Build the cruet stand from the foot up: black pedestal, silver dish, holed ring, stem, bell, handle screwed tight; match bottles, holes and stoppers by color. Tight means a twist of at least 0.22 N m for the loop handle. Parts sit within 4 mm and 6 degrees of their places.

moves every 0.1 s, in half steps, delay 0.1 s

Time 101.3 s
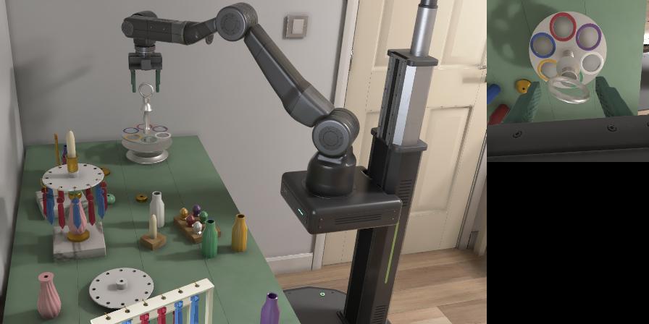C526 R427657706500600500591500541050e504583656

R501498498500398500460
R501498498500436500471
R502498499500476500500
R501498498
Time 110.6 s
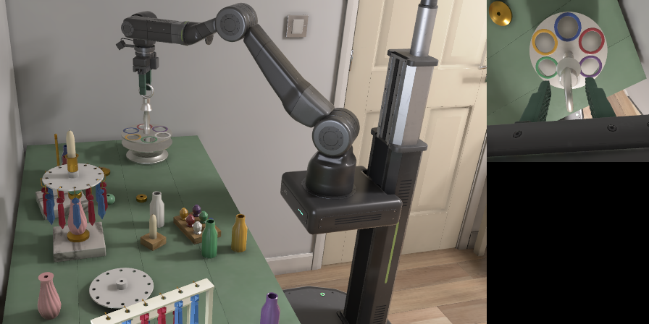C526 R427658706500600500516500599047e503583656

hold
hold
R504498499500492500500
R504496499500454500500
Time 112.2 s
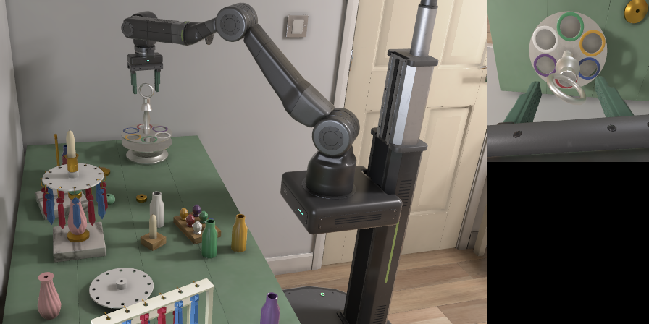C526 R427658706500600500422500438068e504583656

R502498499500388500500
R501498498500390500500
R503496497500390500500
R503498497500390500500
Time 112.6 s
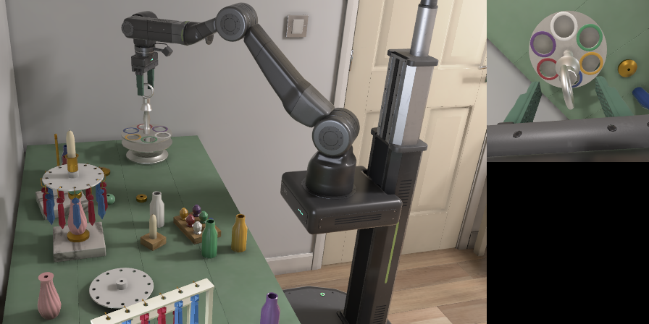C526 R427658706500600500493500400068e503583656

R502498499500390500500
R502498499500390500500
R504498499500388500500
R504498499500388500500
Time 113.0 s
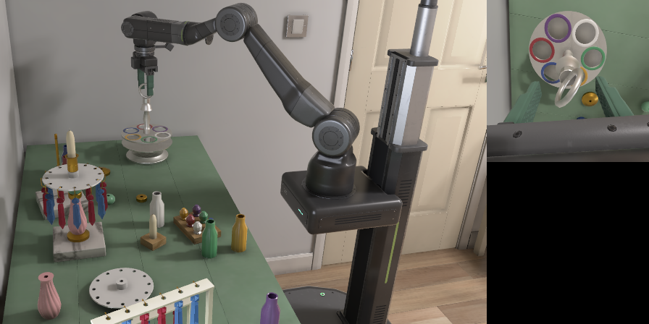C526 R427658706500600500569500427068e503583656

R504498499501390502500
R502498499501390502500
R502496499500390500460
R501498498500390500460
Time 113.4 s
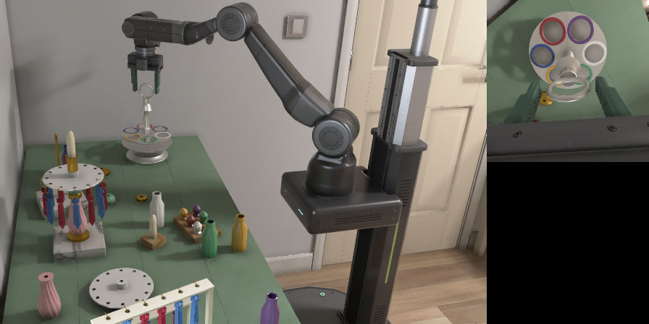C526 R427658706500600500600500501068e503583656

R503498497500390500460
R504498499500388500500
R502498499500396500500
R502498499500436500460
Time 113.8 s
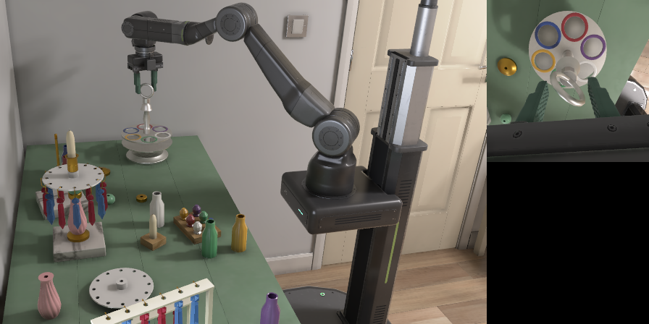C526 R427658706500600500568500573029e503583656

R503498497501476502472
hold
hold
R503498497500548500500
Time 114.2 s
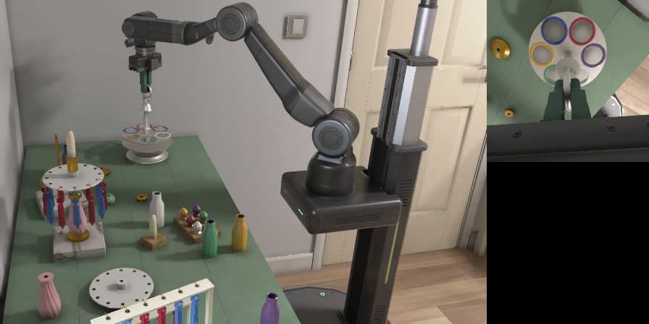C526 R427658706500600500560500580007e504583656

R503498497500592500500
R503498497500610500500
R501498498500610500500
R501498498500610500500
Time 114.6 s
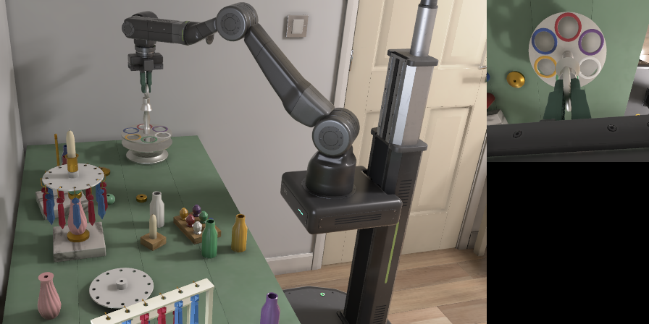C526 R427658706500600500598500520007e503583656

R501498498500612500500
R501498496500612500500
R501498496500612500500
R501498496500612500500
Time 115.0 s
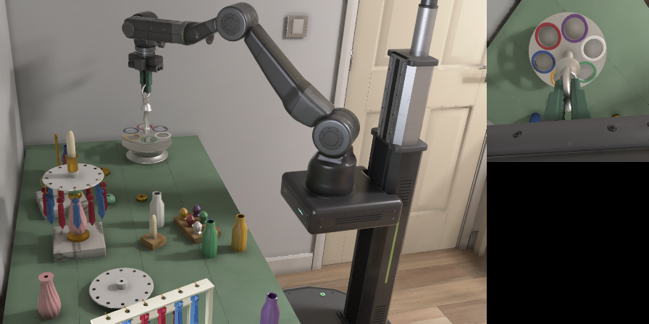C526 R427658706500600500582500442007e504583656

R499498496500612500500
R499498498500612500500
R499498498500610500500
R499498498500610500500
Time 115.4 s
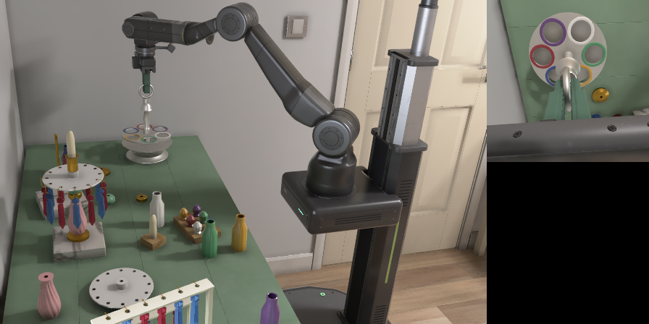C526 R427658706500600500514500401007e503583656

R499498498500612500500
R499498498500612500500
R499498498500608500500
R499498498500590500500
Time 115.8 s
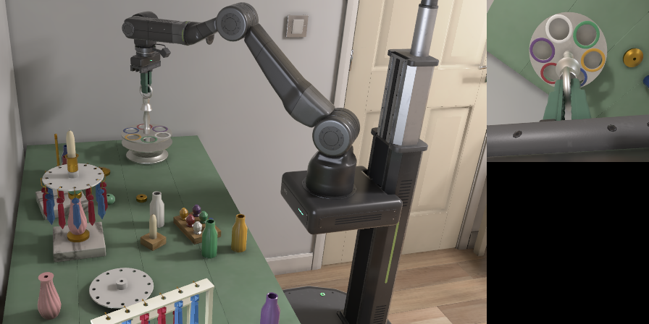C526 R427658706500600500439500421007e503583656

R499498498500570500500
R500498500500560500500
R500498500500558500500
R500498500500560500500
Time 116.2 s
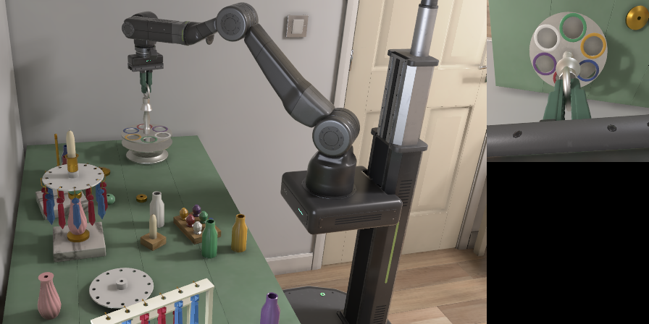C526 R427658706500600500410500457007e503583656

R500498500500560500500
R500498500501560502500
R500498500501556502500
R500498500500538500500
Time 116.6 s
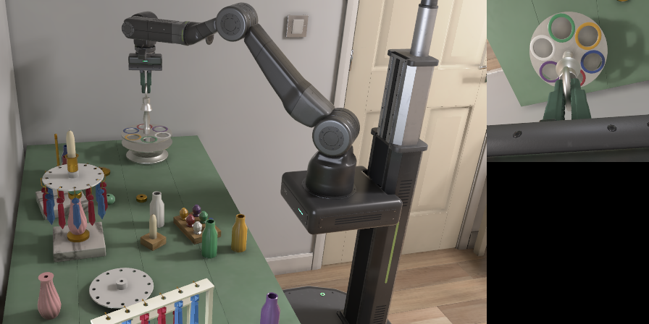C526 R427658706500600500400500495007e503583656

hold
hold
R500498500501506502523
hold
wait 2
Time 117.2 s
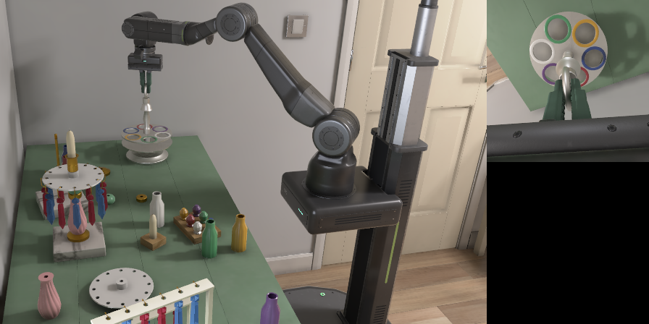C526 R427658706500600500400500500007e503583656

hold
hold
hold
R504496499500502500500
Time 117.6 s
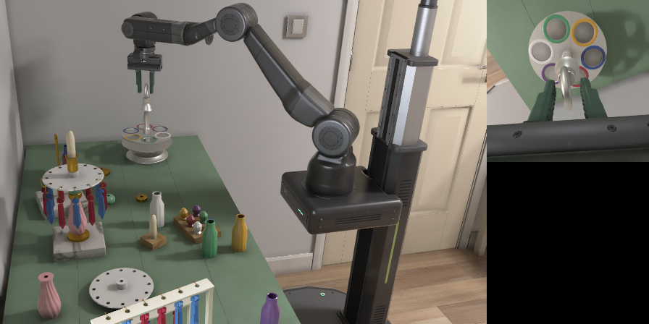C526 R427658706500600500400500502030e503583656

hold
hold
hold
R501492498
R503482497
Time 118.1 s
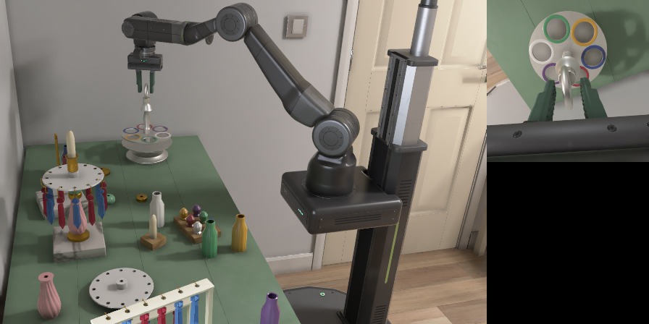C526 R427658706500600500400500503030e503583656

R504472491500498500500
R507468481500496500500
R511474459500492500500
R517482439500488500500
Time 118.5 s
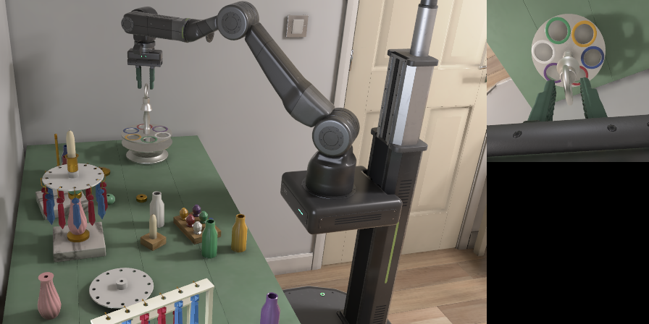C526 R427653703500600500400500501030e506579653

R523498414500484500500
R525514395501480502500
R528526381500476500500
R529530377500474500514
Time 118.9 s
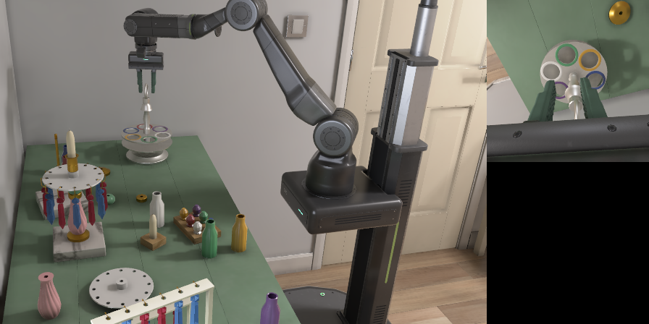C526 R432654684500600500401500488030e513569642

R529532377500474500500
R530532376500476500500
R530532376500476500500
R530530376498476501500
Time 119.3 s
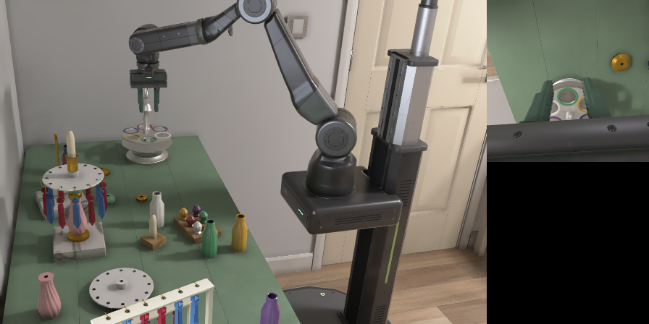C526 R438661657500600501405500469044e519563629

R529530377498476501500
R529532377500474500500
R529532377500474500500
R530532376498476501500
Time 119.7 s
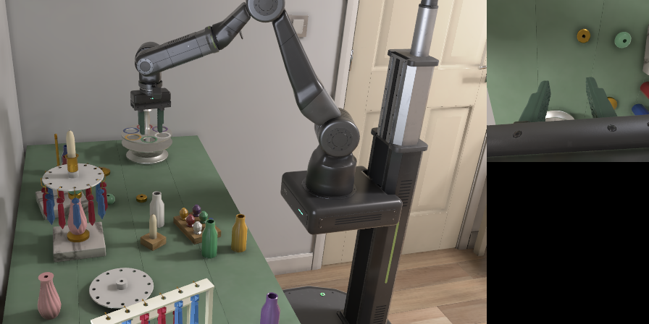C526 R444669630500600501413500452044e522561618

R531532378498476499500
R530532381499476498500
R524534391500478500500
R522536406498480501500
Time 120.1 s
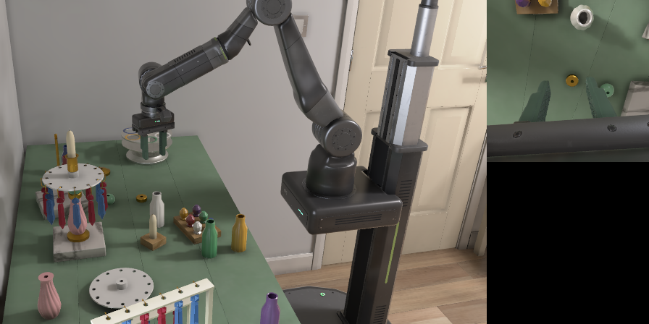C526 R450676604500600501423501437044e523562606

R517536430498486501500
R514532454500490500500
R508524477
R502514491498498501500
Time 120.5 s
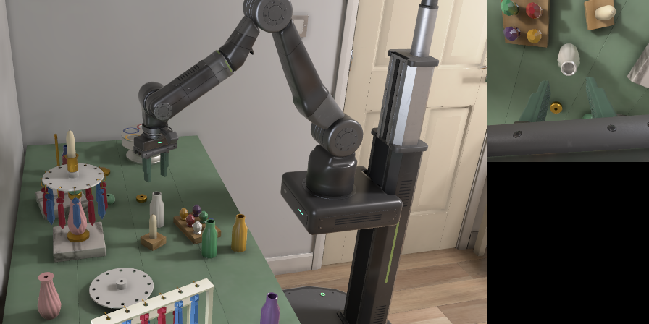C526 R453683591500600501429501429044e522564600

R500506500
hold
R502500501
hold
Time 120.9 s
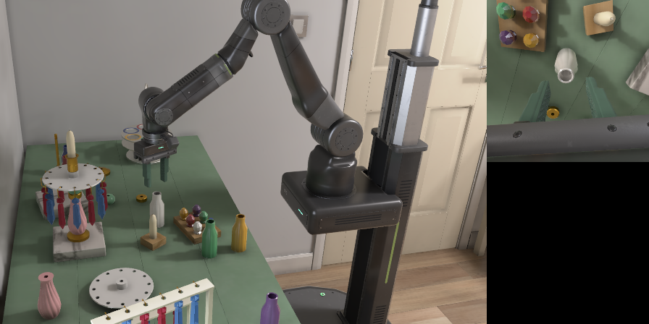C526 R453685590500600500430500429044e521564600

hold
hold
R501498502
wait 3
R502506501
R503516503
R501532504
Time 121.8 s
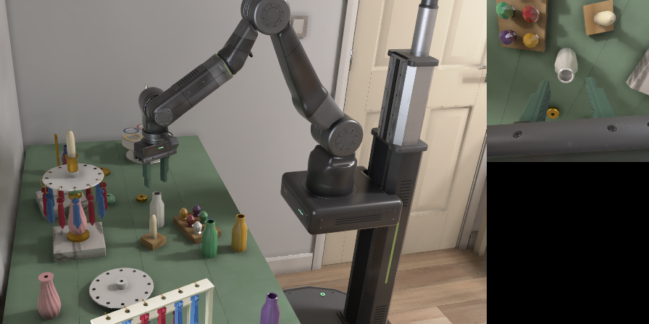C526 R453686590500600500430500429044e520565600

R501542502
R502544501
R502536501
R502524501
